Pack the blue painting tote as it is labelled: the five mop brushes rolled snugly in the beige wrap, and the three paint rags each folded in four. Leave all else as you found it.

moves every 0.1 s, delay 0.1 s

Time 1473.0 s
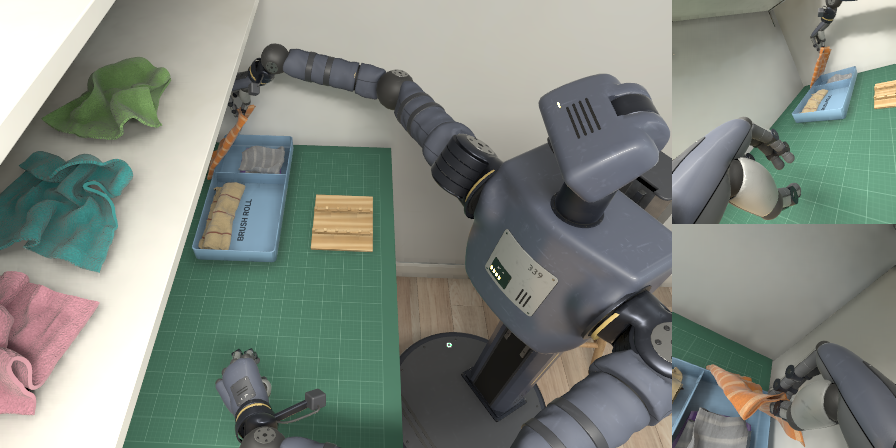C552 R428711525490599506404489527000t515537625i525549625m507550627r490543556l478542551e534674497 L459717337501589546555538426023t515472624i523434626m506434625r490460566l479461559e546678278

R507503500
R502501499500500499500
hold
R500499500
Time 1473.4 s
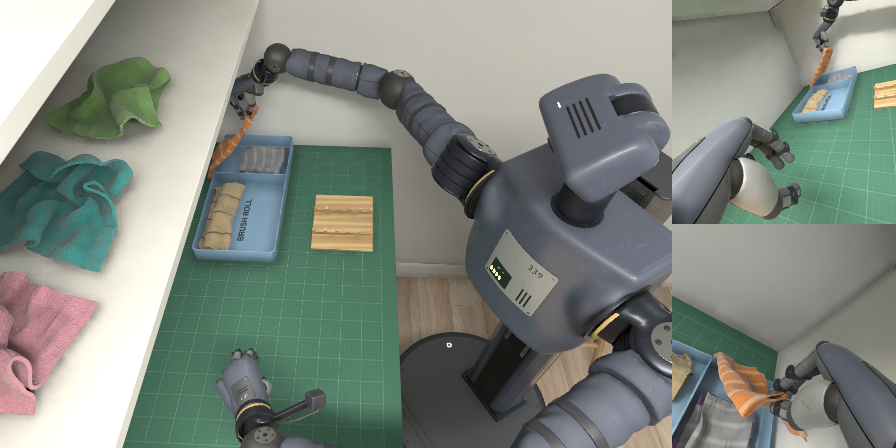C552 R432713525494600505404493525000t515537625i525549625m507550627r490543556l478542551e535674498 L459717337501589546555538426023t515472624i523434626m506434625r490460566l479461559e546678278

hold
hold
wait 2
R503503500500500499500
R507507500499499497500
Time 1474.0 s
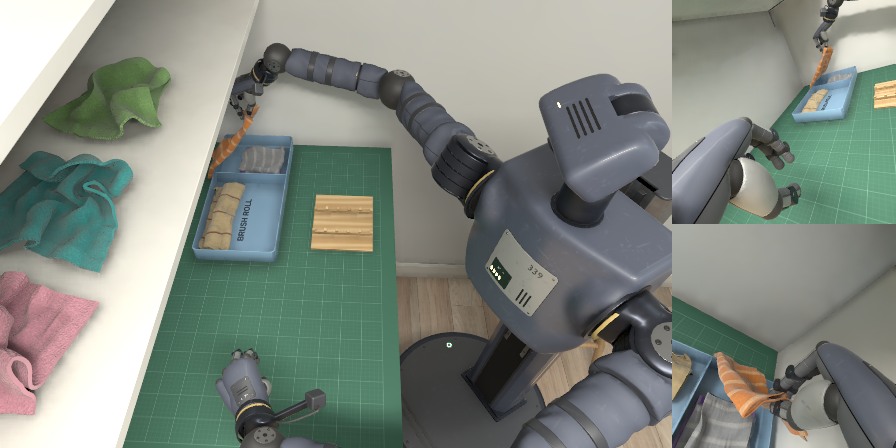C552 R432713525494600505404493525000t515537625i525549625m507550627r490543556l478542551e535674498 L459717337501589546555538426023t515472624i523434626m506434625r490460566l479461559e546678278

R509509500499499497500e503504501
R509509501499499497500e504506500
R509508501499499497500
R509508500499499496500
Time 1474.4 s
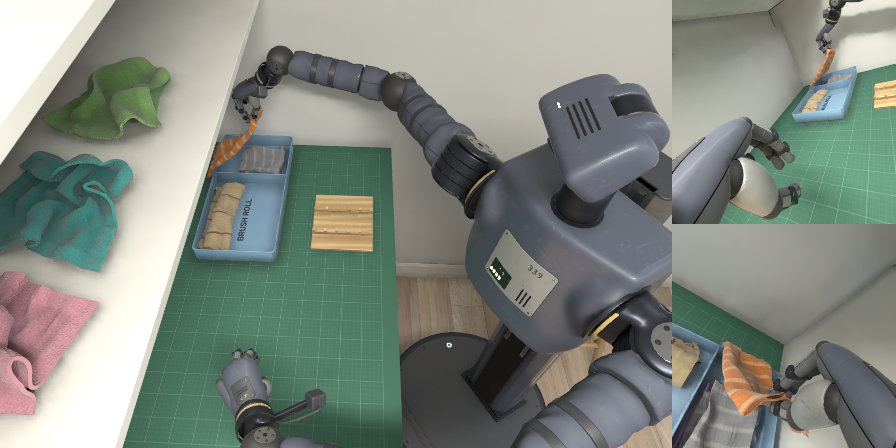C552 R435717525499600503403498524000t515537625i525549625m507550627r490543556l478542551e536675498 L459717337501589546555538426023t515472624i523434626m506434625r490460566l479461559e546678278

R509508500500499496500
R508508500500500497500
R508508500499500497500
R509508500499499497500
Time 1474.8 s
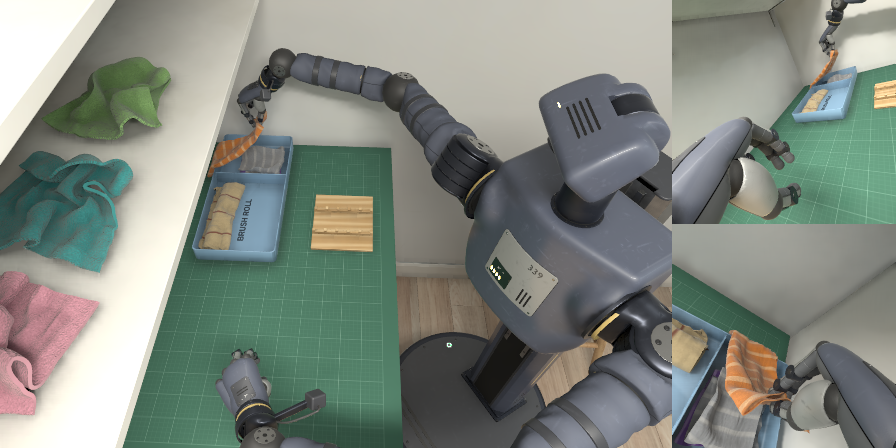C552 R439720525504600503403503523000t515537625i525549625m507550627r490543556l478542551e537676498 L459717337501589546555538426023t515472624i523434626m506434625r490460566l479461559e546678278

R509507501499499497500
R509507500499499496500
R509507500499499496500
R509506500499499497500
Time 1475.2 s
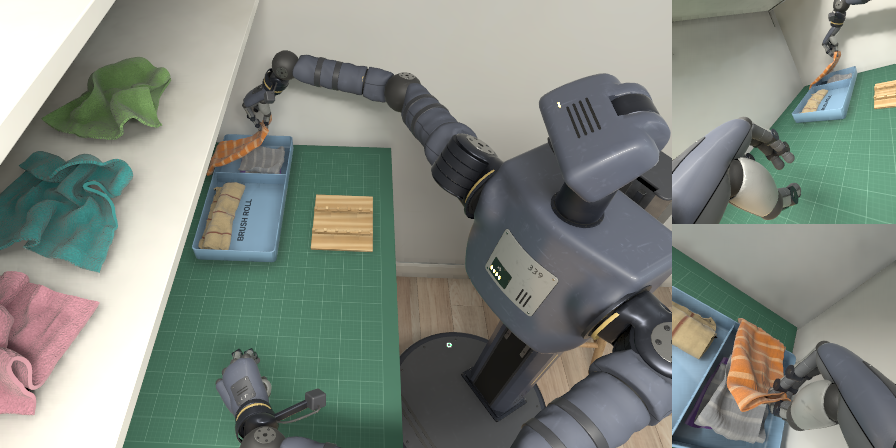C552 R443724525509600501403509522000t515537625i525549625m507550626r490543556l478542551e539676498 L459717337501589546555538426023t515472624i523434626m506434625r490460566l479461559e546678278

R509506500500499497500
R509505499500499497500
R510506499499499497500
R509506500499499497500
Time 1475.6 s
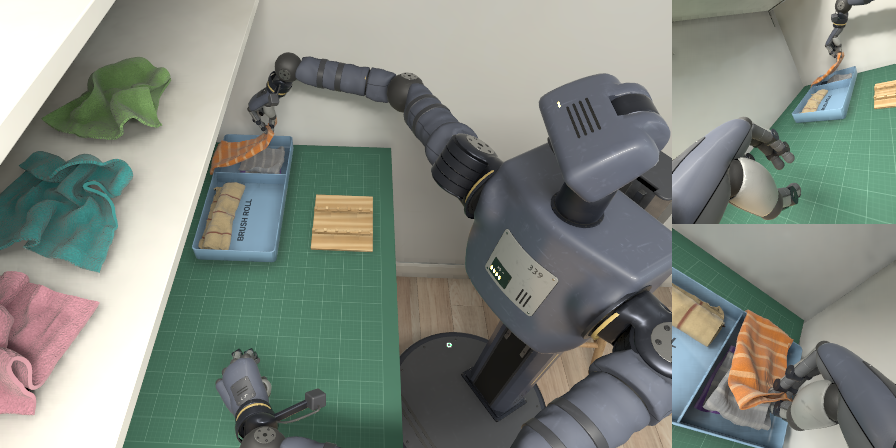C552 R447726525514599501403513520000t515537625i525549625m507550626r490543556l478542551e540677499 L459717337501589546555538426023t515472624i523434626m506434625r490460566l479461559e546678278

R509506500499499497500
R509505500499499497500
R509505500500499497500
R509505500500499497500
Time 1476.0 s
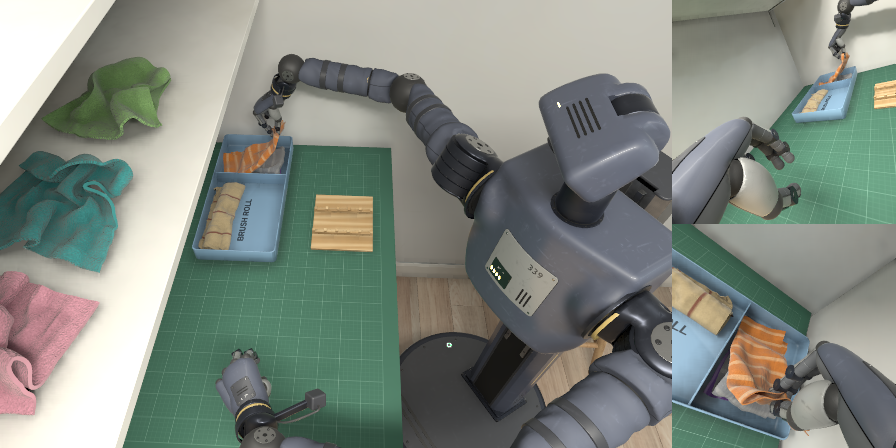C552 R451729525518598500403518519000t515537625i525549625m507550626r490543556l478542551e542677499 L459717337501589546555538426023t515472624i523434626m506434625r490460566l479461559e546678278

R510506500499499496500
R509506500499499497500
R505504500500499498500
R502501499
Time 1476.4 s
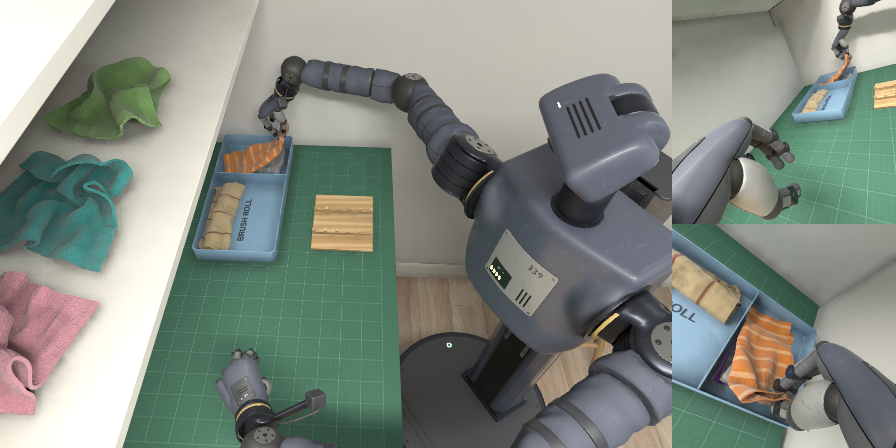C552 R455731525522597499404522517000t515537625i525549625m507550626r490543556l478542551e543678499 L459717337501589546555538426023t515472624i523434626m506434625r490460566l479461559e546678278

hold
hold
hold
hold
R503501501499499498500
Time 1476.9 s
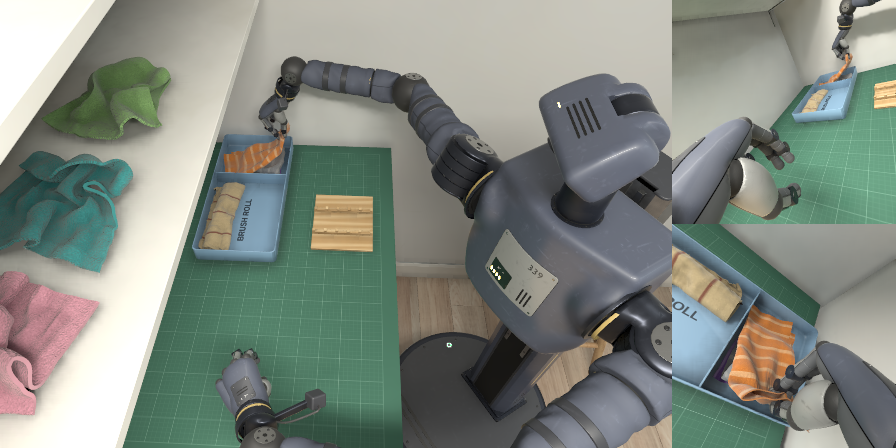C552 R455732525523597500404523517000t515537625i525549625m507550626r490543556l478542551e544677499 L459717337501589546555538426023t515472624i523434626m506434625r490460566l479461559e546678278

R506502501499499496500
R507502501499499495500
R508502501499499495500
R508502500500499495500
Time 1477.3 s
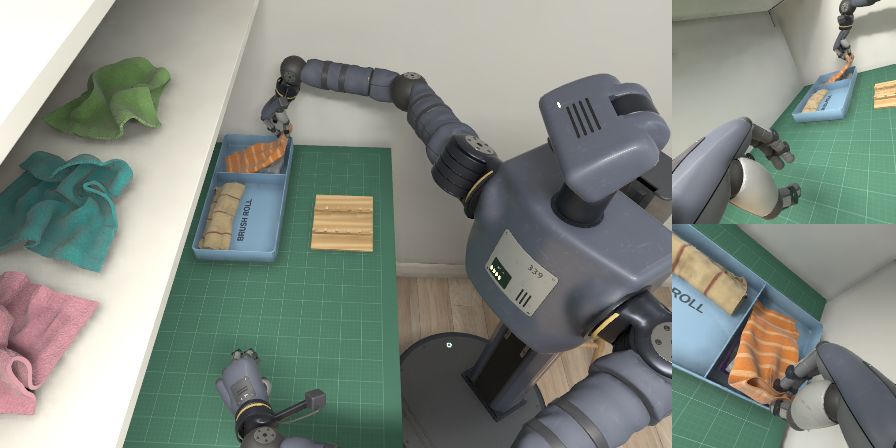C552 R458732525529596499405529515000t515537625i525549625m507550626r490543556l478542551e543677499 L459717337501589546555538426023t515472624i523434626m506434625r490460566l479461559e546678278

R508502500500499495500e497500500
R507502500499499495500e497501499
R507502501499499495500e497500499
R504501501
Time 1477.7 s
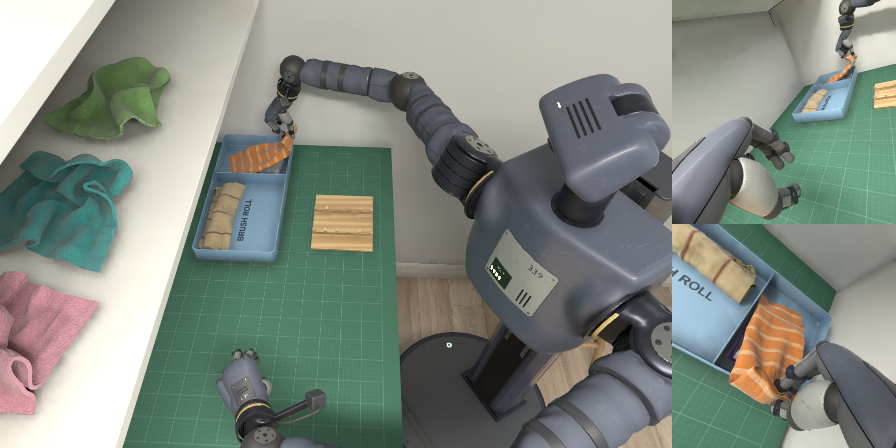C552 R462733525536593498408536513000t515537625i525549625m507550626r490543556l478542551e542677499 L459717337501589546555538426023t515472624i523434626m506434625r490460566l479461559e546678278

R501500500500499499500
hold
hold
hold
R497500500500500501500
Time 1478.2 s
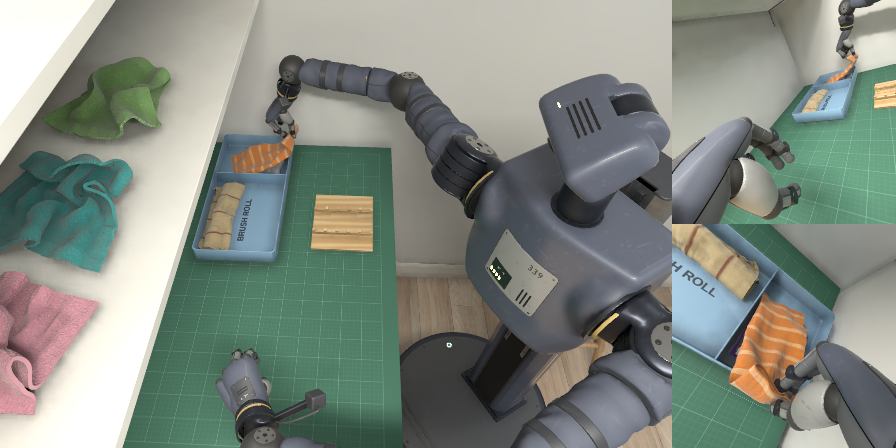C552 R462734525537593499408537512000t515537625i525549625m507550626r490543556l478542551e541676499 L459717337501589546555538426023t515472624i523434626m506434625r490460566l479461559e546678278

R493499499500500503500
R490498499501500504500
R490498499501500504500
R491498499501499505500
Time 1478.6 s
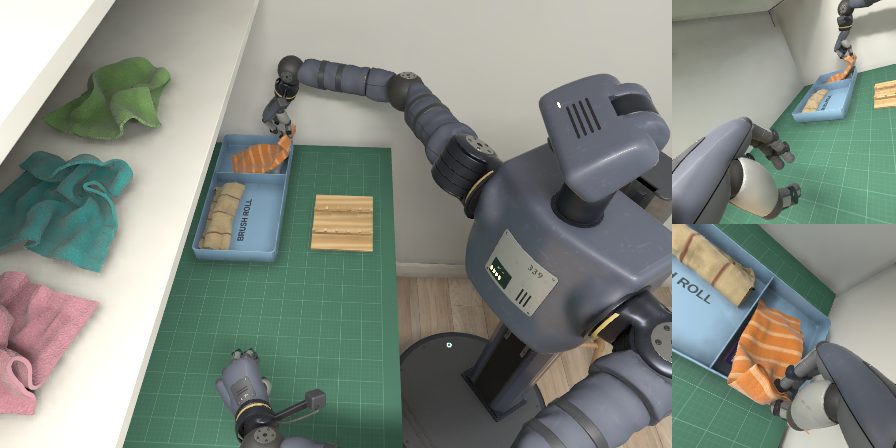C552 R459733525533594499407533513000t515537625i525549625m507550626r490543556l478542551e540676499 L459717337501589546555538426023t515472624i523434626m506434625r490460566l479461559e546678278

R491499499500499505500
R491499500500500504500
R491499500501500504500
R490499499501500504500
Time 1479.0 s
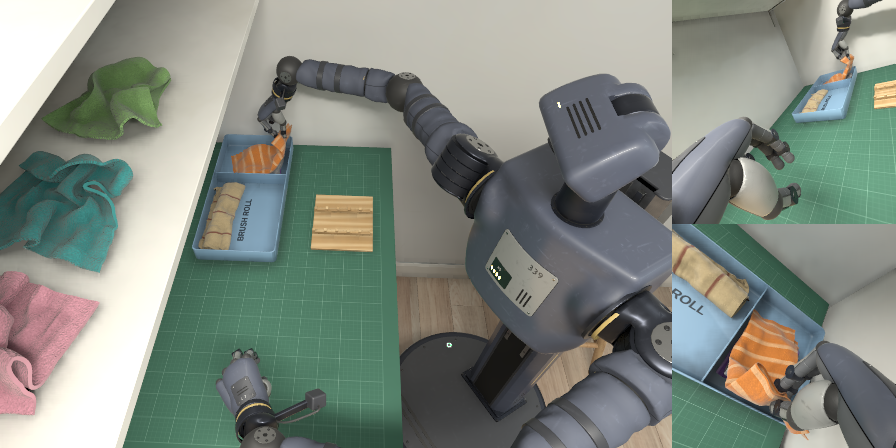C552 R455733525527596500405527512000t515537625i525549625m507550626r490543556l478542551e540677499 L459717337501589546555538426023t515472624i523434626m506434625r490460566l479461559e546678278

R490499499500499504500
R490500499500499503500
R491501499
R490501499501500501500
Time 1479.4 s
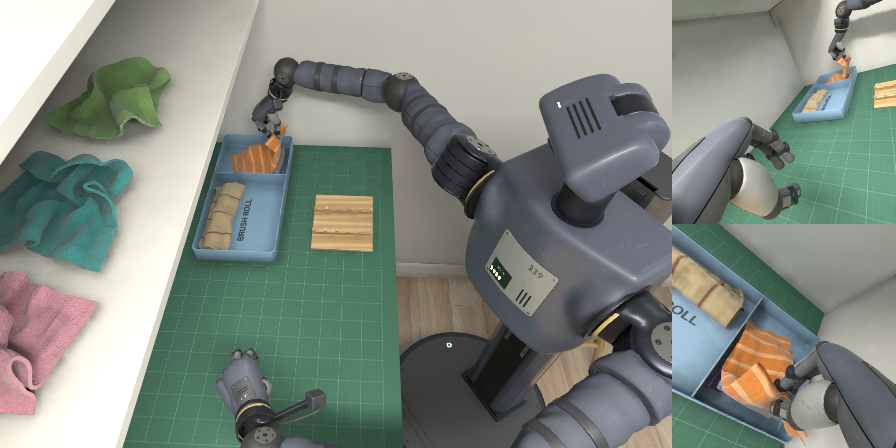C552 R450733525523597501403522511000t515537625i525549625m507550626r490543556l478542551e538676498 L459717337501589546555538426023t515472624i523434626m506434625r490460566l479461559e546678278

R490501499
R490502498
R491502499
R490502499501499500500
